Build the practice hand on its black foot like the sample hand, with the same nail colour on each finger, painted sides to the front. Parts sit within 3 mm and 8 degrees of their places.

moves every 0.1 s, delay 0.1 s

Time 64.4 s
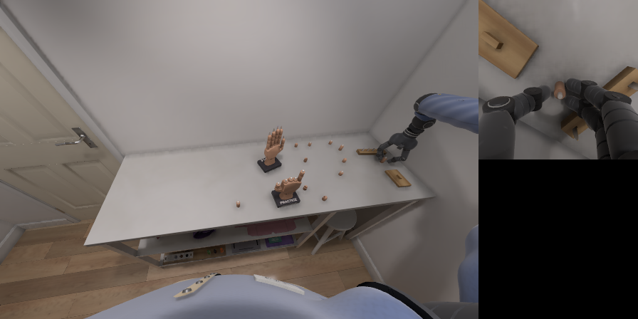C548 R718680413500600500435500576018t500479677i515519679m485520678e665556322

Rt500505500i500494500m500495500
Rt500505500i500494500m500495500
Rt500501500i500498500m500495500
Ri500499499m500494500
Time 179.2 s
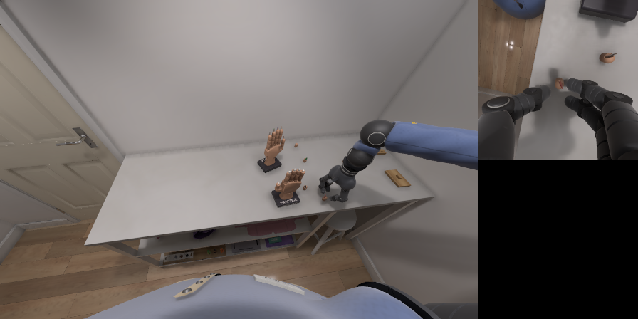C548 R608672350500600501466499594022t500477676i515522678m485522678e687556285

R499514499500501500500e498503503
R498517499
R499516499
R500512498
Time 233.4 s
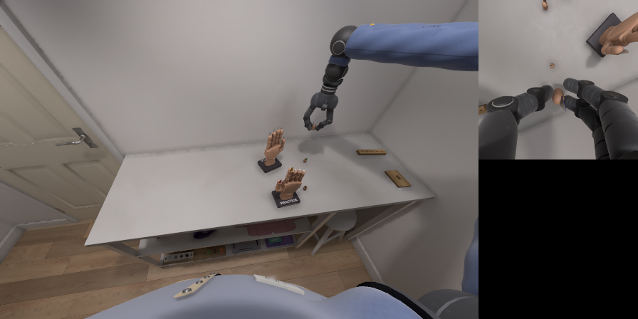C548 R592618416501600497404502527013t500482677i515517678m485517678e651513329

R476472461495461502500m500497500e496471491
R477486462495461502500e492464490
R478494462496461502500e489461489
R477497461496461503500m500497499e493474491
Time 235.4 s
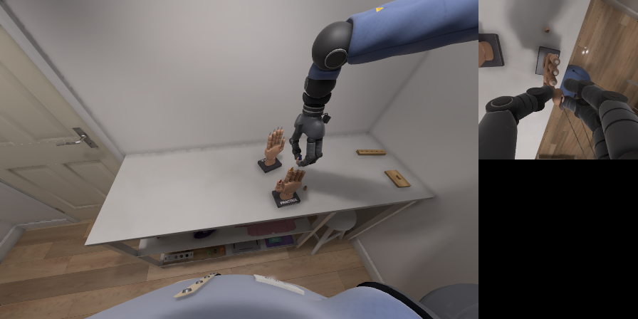C548 R557614353504598482539482410013t500482676i515517678m485517678e644489324

Rm500497499
hold
hold
hold
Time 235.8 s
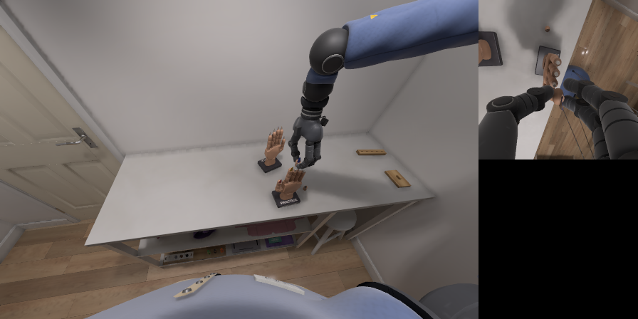C548 R557615353504598483540482410013t500482677i515517678m485517678e644489324

R499499499
hold
hold
R499504499504498501500
R499510498508495502500
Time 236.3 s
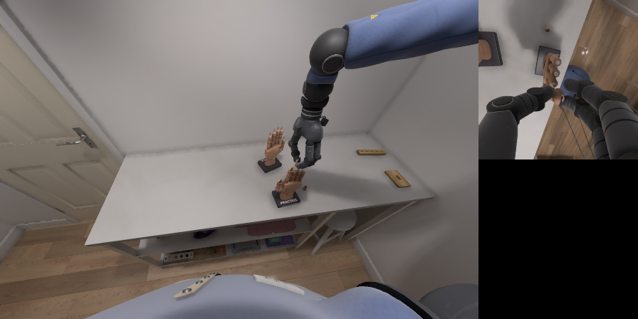C548 R557616353504599485541485410013t500482677i515517678m485517678e645490323

R500512497507496502500m500498498
R499511498504498501500
R498507499
R498503500m500497499
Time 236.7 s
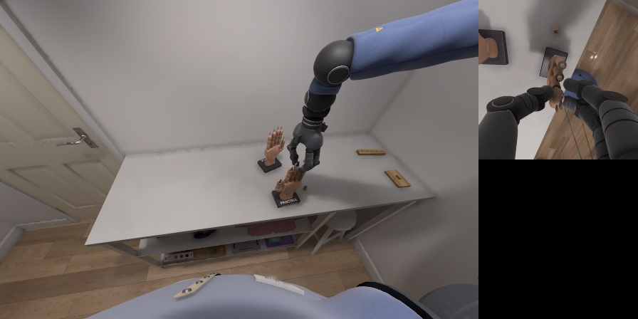C548 R557621353502600492545492411013t500482677i515517678m485517677e647493323

R499501499e502501499
R499501499
R499501499
R499502499m500497500
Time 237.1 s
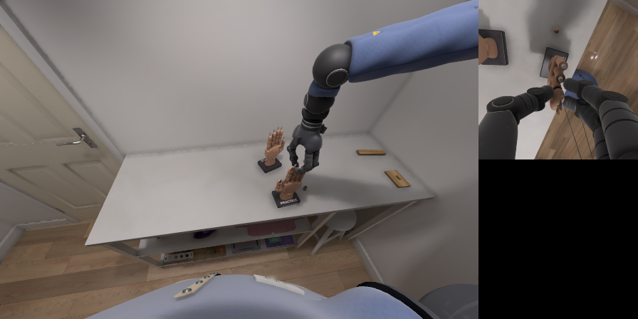C548 R557622353503600492545492411013t500482677i515517678m485517677e647494324

R499502499
R498501499
Rt500502499
hold
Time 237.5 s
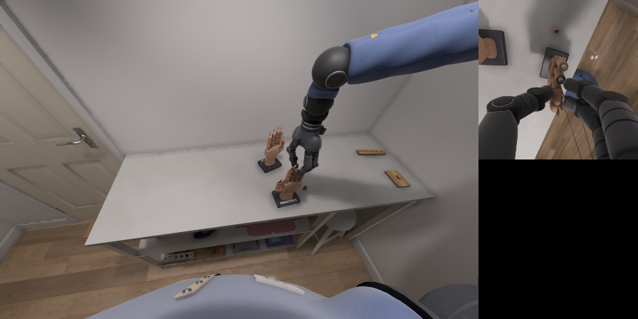C548 R557623353502600492545492411012t500482677i515517678m485517678e647494324

hold
R499499499
R499500498502500500500
R499501497505500501500
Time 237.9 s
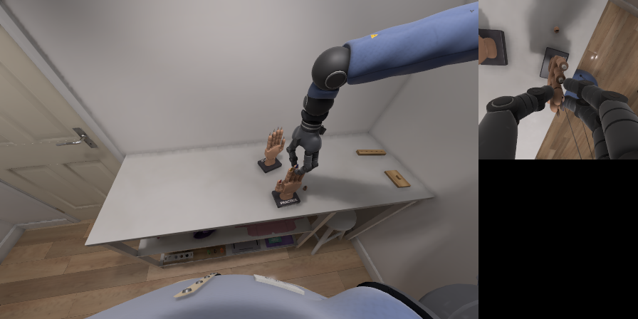C548 R557624353502600493545493411012t500482676i515517678m485517678e648494324

R499501497505500501500m500496499
R499501497503500501500
hold
hold
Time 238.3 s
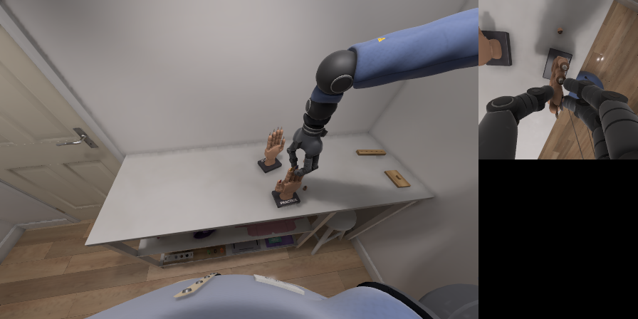C548 R557624353501600498545498411012t500482676i515517678m485516678e650496322

Rt500495500i500505500m500503499
Rt500494500m500505499
Rt500494500m500506499
R499499499t500497500m500504500
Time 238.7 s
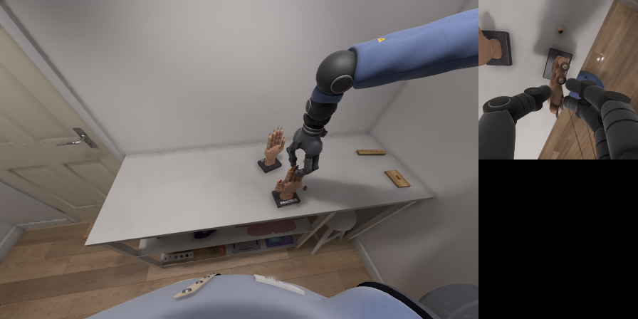C548 R557625353501600498545498411022t500477676i515521678m485520677e650496322

Rt500499500m500502501
hold
hold
R498490499500498500500t500493500i500508500m500508500
R499480499500496500500
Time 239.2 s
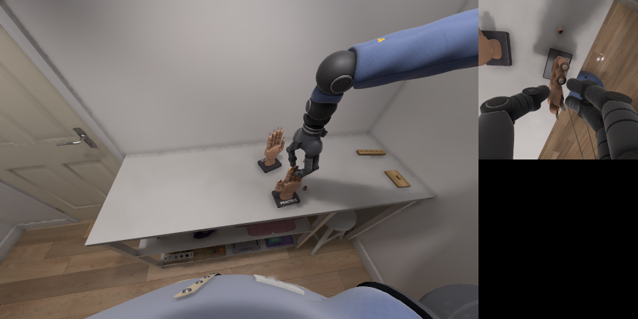C548 R557623353501600498546498411027t500474676i515524678m485524678e650495322

R499469498500492500500t500494500i500507500e504484485
R499464498500488500500e503481482
R500471499500482500500e504487485
R501483499500477500500e504494490
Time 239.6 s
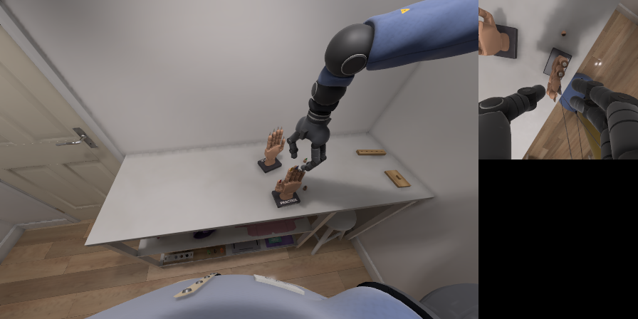C548 R557610353501600498562498421040t500468676i515530678m485530678e651487315

R501492500500471500500e506498494
R501497499500467501500e505501495
R502499499500464501500
R502499498500462500500e505502496
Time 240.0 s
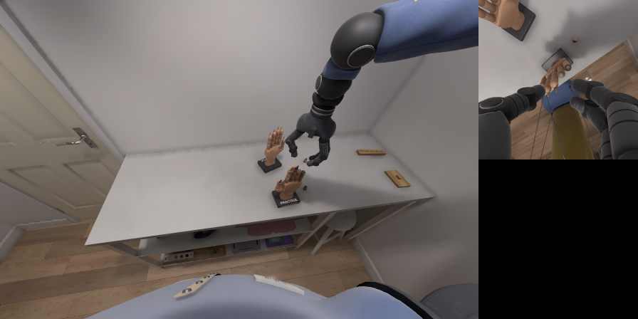C548 R559608353500600499592499461040t500468676i515530678m485530678e652486313

R502498498500462500500
R501498498500462501500e505501494
R502499498500461501500
R502499498501462500500
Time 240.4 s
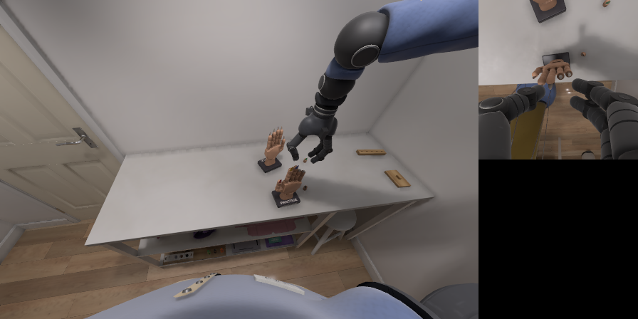C548 R560608353500600499598500520040t500468676i515530678m485530678e653486311

R502499498501464500500e505501495
R502499499500467500500
R501498499500471500500
R500500499500476500500e505503497
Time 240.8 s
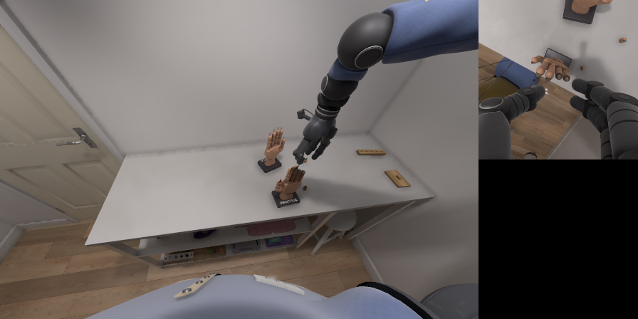C548 R561608352500600500576500565040t500468676i515530678m485530678e654486310

R500505499500482500500
R500510499500487500500
R499512498500492500500
R499511498500496500500
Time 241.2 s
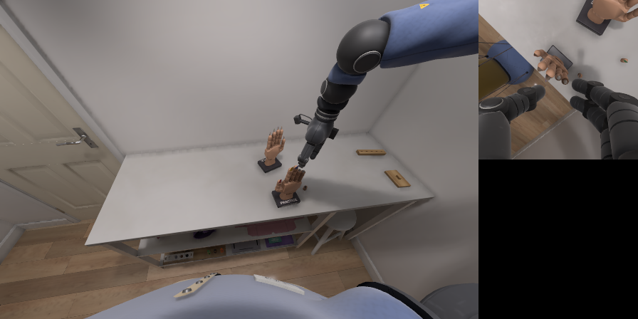C548 R562613352500600500560500580040t500468676i515530678m485530678e654488312

R499506499
hold
hold
R498501498
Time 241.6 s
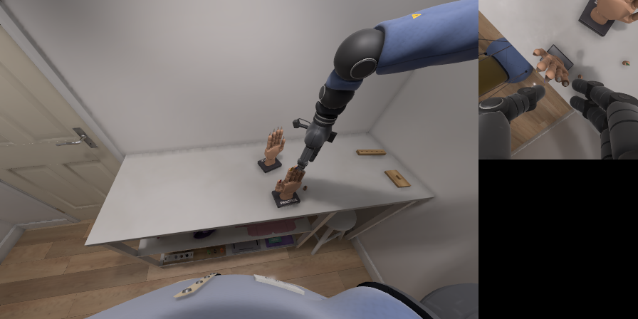C548 R562614352500600500559500581040t500468676i515530678m485530678e654489312

R498504499e502503500
R499506499e502504501
R499505499501500500500e503505500
R498503500
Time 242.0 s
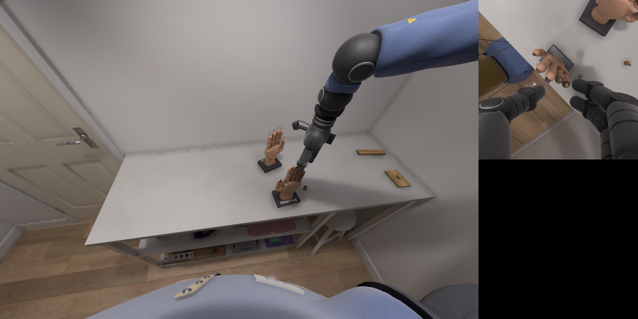C548 R562617352500600500559500581040t500468676i515530678m485530678e654490313

R498500500
R498498501
hold
R498499501
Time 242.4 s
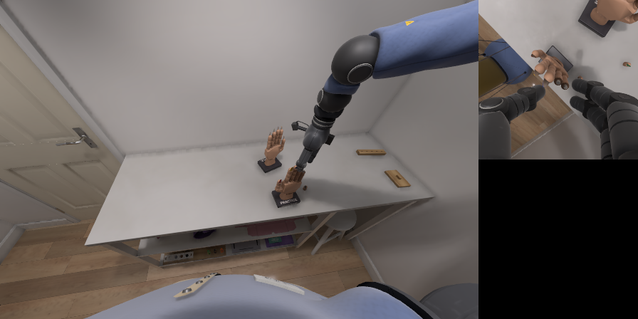C548 R561617353500600501559500581040t500468676i515530678m485530678e654490314

hold
R498499501
hold
hold
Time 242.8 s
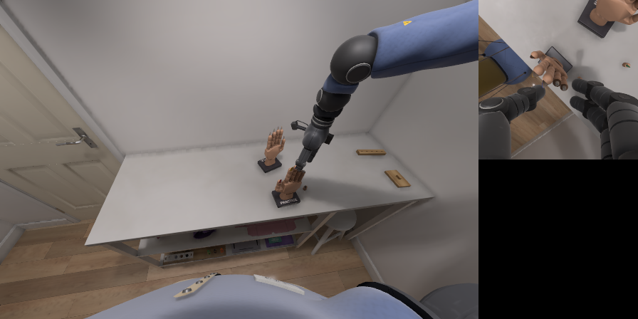C548 R561617354500600501559500581040t500468676i515530678m485530678e653490314

hold
R499498498
R500499496
hold
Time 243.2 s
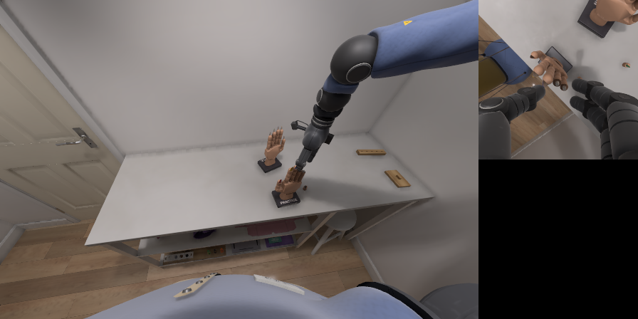C548 R561617353500600501559500581040t500468676i515530678m485530678e654490314

hold
hold
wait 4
R499490499t500505500i500494500m500495500
R499480500500501500500
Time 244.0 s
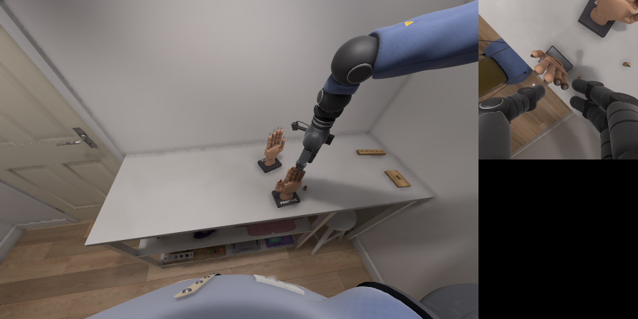C548 R561617353500600501559500581040t500468676i515530678m485530678e654489313

R500472502500504500500t500505500i500494499m500495500
R503470506500507500500t500501500i500498499m500499500e504489486
R507479511500512500500t500502500i500498500m500499500e504493489
R510489517500517500500t500501500i500499500
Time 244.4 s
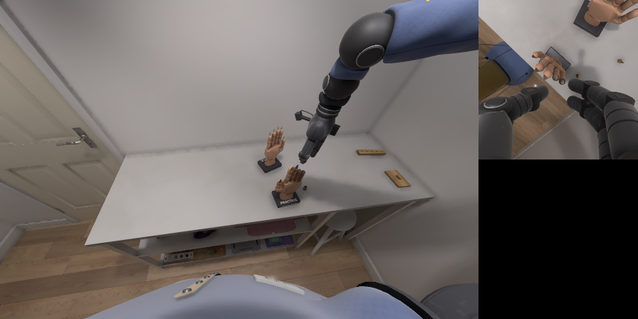C548 R563606356499600501566500576029t500473676i515524678m485525678e655485308

R514496522499523500500t500502500m500499500
R517498528500528499500t500501500m500498500
R519499532500532499500t500502500i500499500m500499500e504508502
R522499535501536500500t500500501i500500501m500499500e503508502
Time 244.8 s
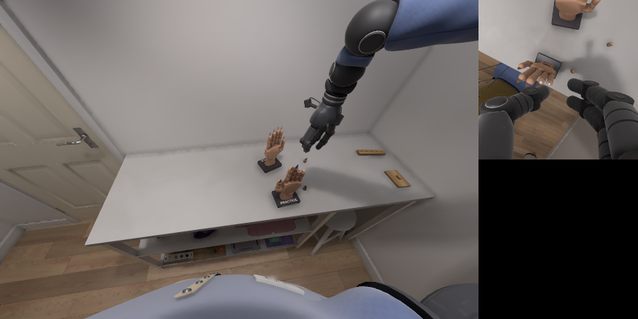C548 R570605367499600500589501546026t500475676i515523678m485524678e656488308

R524503537501539499500t500499500i500501500e504511505
R524510538501539499500t500499500e502515510
R525522540501540499500e501521514
R525534539501539499500e502527517
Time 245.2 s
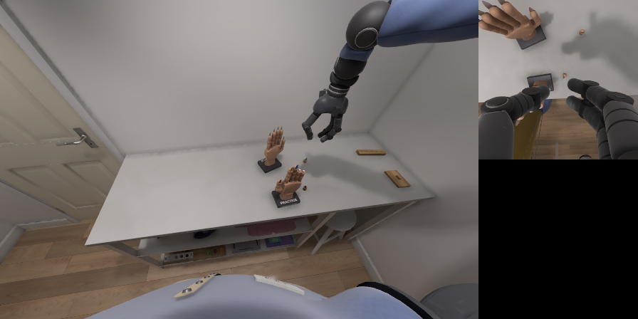C548 R581608384499600500599501487027t500475677i515524678m485524678e657494313

R524548538501539500500e501533521
R524559538501539499500i500499500
R523564535501536499500
R520566532502532499500e498545523
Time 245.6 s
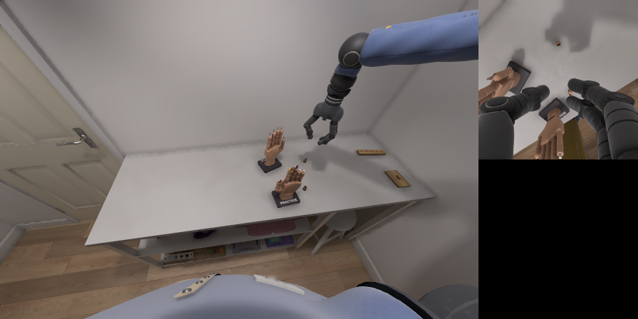C548 R592631401499600498575499434026t500475677i515524678m485524678e655509323

R517566526502528499500e496542521
R514562521502523499500e495540519
R510553515502517500500e495536516
R506542510502511500500e496530512
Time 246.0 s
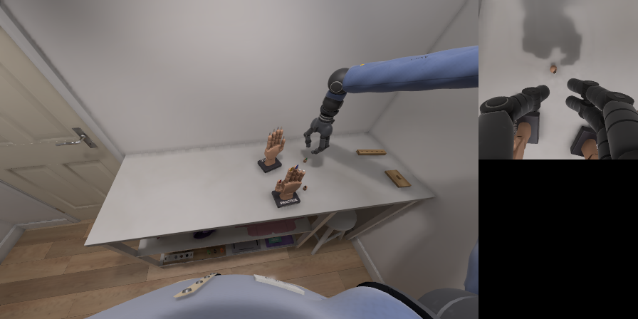C548 R600659413499600499543499410026t500475677i515523678m485524678e652525332

R503530506502507500500e501529506
R500517502e505528501
R499507500e504520500
hold
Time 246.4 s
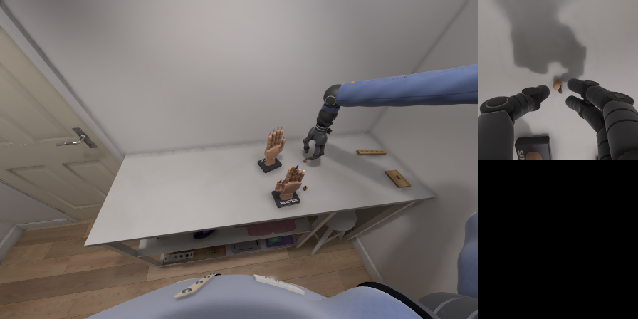C548 R602672415499600500534500406026t500475677i515523678m485524678e654535333

R498498499
hold
R498499499
R498502499
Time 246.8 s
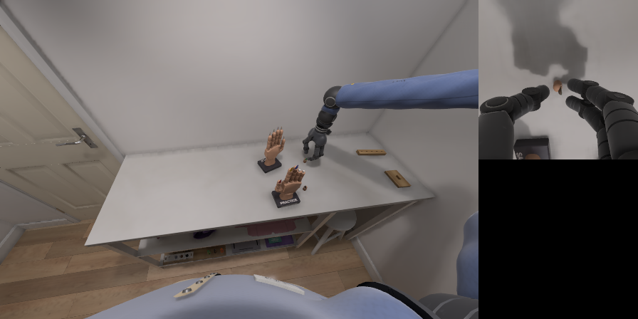C548 R601672416499600500535501406026t500475677i515523678m485524678e654535333

R498505499
R499510499
R499514499
R499517499
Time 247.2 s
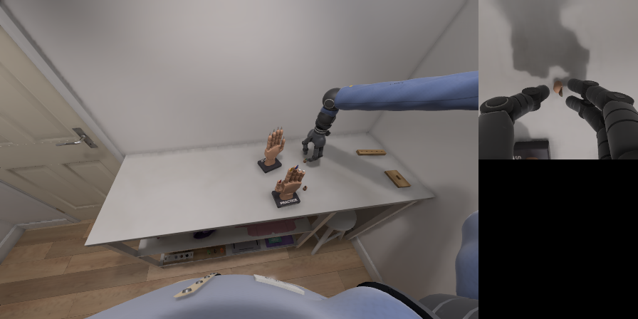C548 R601676416499600500535501406026t500475677i515523678m485524678e653538334

R499517499
R499512499
R499507498t500504500i500496500m500496500
Rt500505500
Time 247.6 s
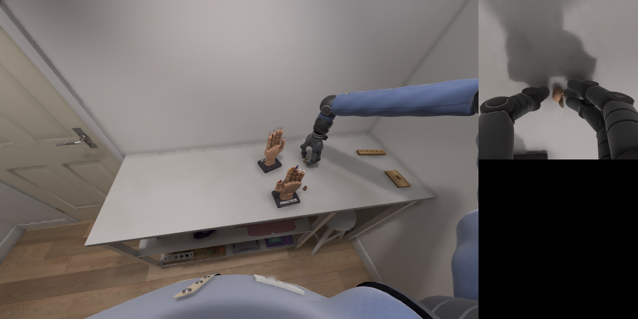C548 R601682416499600500535500406026t500475677i515523678m485524678e652541335

R499499499t500505500i500495500m500495500
Rt500501500i500499500m500499500
Rt500502500i500499500m500499500
Rt500502500i500498500m500498500
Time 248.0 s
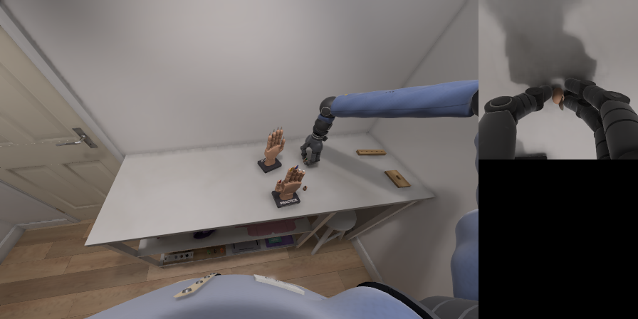C548 R601683416499600500535501406017t500480677i515519678m485519678e652542335

Ri500499500m500499500
Rt500502500i500498500m500499500
Ri500499500
Rm500499500
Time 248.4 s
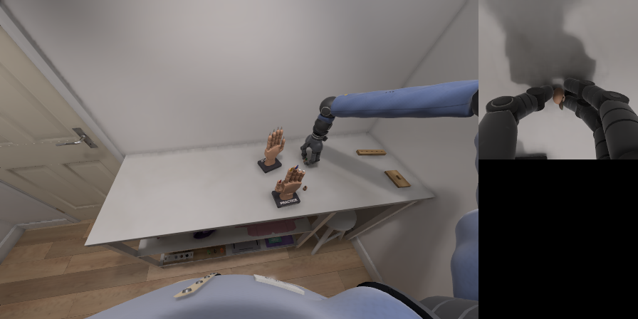C548 R601683416499600500535501406013t500482677i515517678m485518678e652542335

Rt500502499i500499500m500498500
hold
R499497499
R498492497500499499500m500498499
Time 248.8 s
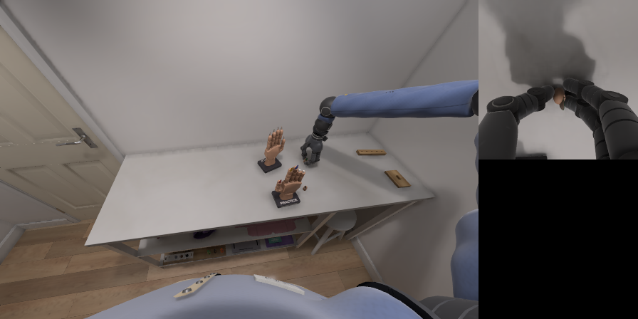C548 R601683416499600500535501406012t500483676i515516678m485518678e652542335

R495485493
R489473484499498500500e503485495
R482461473498496500500
R474446462496495499500
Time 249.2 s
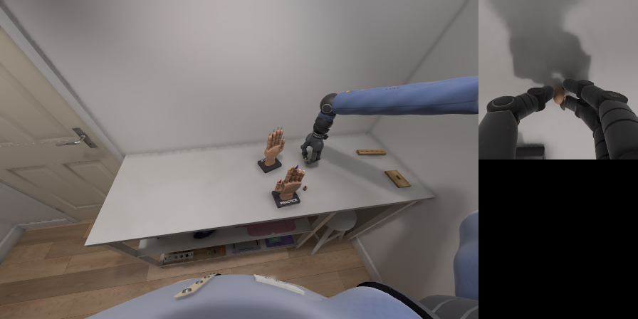C548 R598675410500600500537500407012t500483676i515516678m485518678e655534332

R467437453495493499500
R463433447494492499500e503464488
R461430443493492499500e500462489
R460430442493491500500e496462490
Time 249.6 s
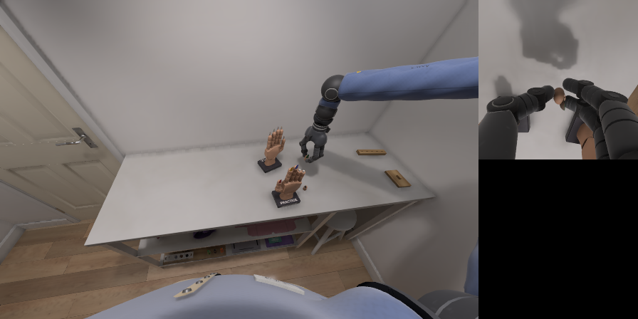C548 R586651392501600495546495411012t500483676i515516678m485518678e657523327

R461432442493491500500e494463491
R463439446493492500500e492467494
R467450452493493500500e490470496
R474470462494495500500e487470497
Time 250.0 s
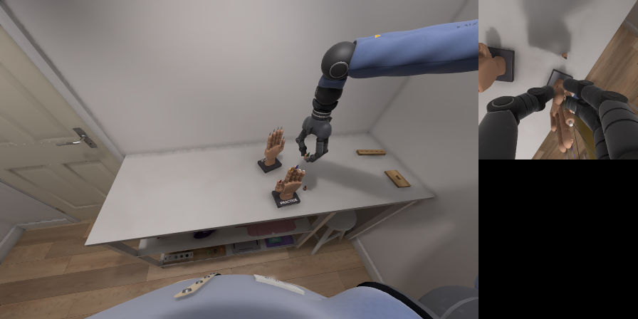C548 R569620365503599488558488419012t500483676i515516678m485518678e654503322

R481487472495496500500e485469498
R488500483e488479500
R493507492e494492501
R497506497e498499501
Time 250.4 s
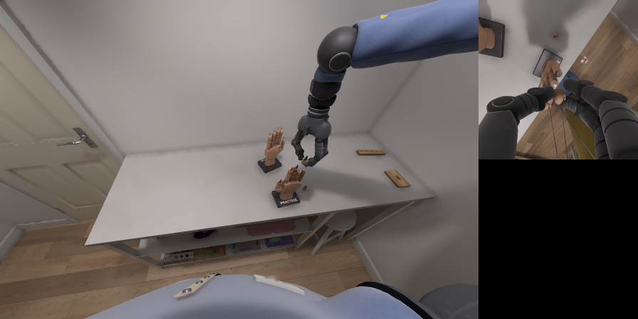C548 R562616355504599483562484423012t500483676i515516678m485518678e649493322

hold
hold
R498498498500499500500
hold
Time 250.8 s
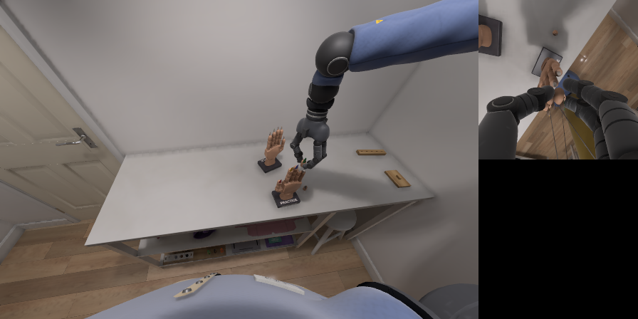C548 R562617355504598483562484423012t500483676i515516678m485518678e648492322

R499499499500500500500
R499500499
R498505499503498501500
R497510499506497501500
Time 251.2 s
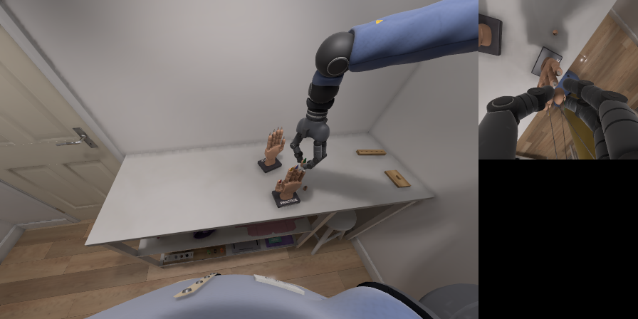C548 R562617355504598483562484423012t500483676i515516678m485518678e649493322

R498511499505498501500
R498510499503499500500
R498508499
R498504499
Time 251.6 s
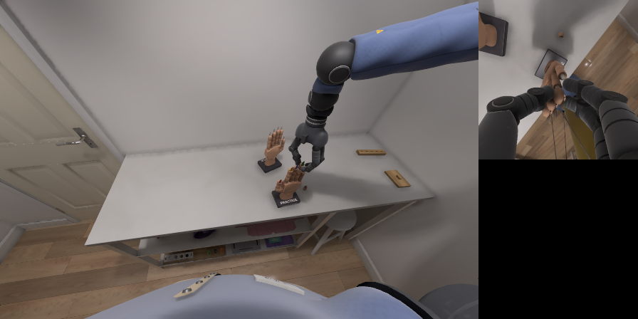C548 R561623355503599489565490425012t500483676i515516678m485518678e649496323

R499501499
R499501498
R499501498
R499501499
